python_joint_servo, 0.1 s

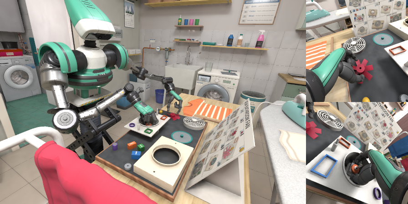R joints 45 23 -64 118 3 -94 67, 454 5 65, 13 0 -99, 99 -1 13, 42, tips 15 17 124, 24 74 126, 6 75 125, -10 43 56, -22 42 51. L joints 18 60 -18 112 61 -51 36, 510 241 69, 0 -43 -90, -100 0 0, 36, tips 15 -10 124, 15 -78 125, 6 -44 73, -10 -40 66, -21 -39 59. Torso joints 235. Base. Camera 813 -636 498, -43 82 -38, 87 48 5
right.servo_j([0.780, 0.404, -1.123, 2.063, 0.047, -1.646, 1.169])
right.gripper.move(0.042)
right.move_thumb(0.015, 0.017, 0.124)
right.move_index(0.024, 0.074, 0.126)
right.move_middle(0.006, 0.075, 0.125)
right.move_ring(-0.010, 0.043, 0.056)
right.move_little(-0.022, 0.042, 0.051)
left.servo_j([0.308, 1.044, -0.317, 1.951, 1.072, -0.891, 0.635])
left.gripper.move(0.036)
left.move_thumb(0.015, -0.010, 0.124)
left.move_index(0.015, -0.078, 0.125)
left.move_middle(0.006, -0.044, 0.073)
left.move_ring(-0.010, -0.040, 0.066)
left.move_little(-0.021, -0.039, 0.059)
torso.move(0.235)
base.move(0.000, 0.000, 0.000)

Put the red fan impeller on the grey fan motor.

right.servo_j([0.815, 0.385, -1.071, 2.111, 0.094, -1.722, 1.134])
right.gripper.move(0.043)
right.move_index(0.024, 0.075, 0.126)
right.move_ring(-0.010, 0.042, 0.061)
right.move_little(-0.022, 0.041, 0.055)
left.servo_j([0.301, 1.042, -0.323, 1.952, 1.055, -0.883, 0.634])
left.gripper.move(0.039)
left.move_thumb(0.014, -0.010, 0.124)
left.move_index(0.015, -0.083, 0.125)
left.move_middle(0.006, -0.044, 0.074)
left.move_ring(-0.010, -0.040, 0.067)
left.move_little(-0.021, -0.039, 0.060)
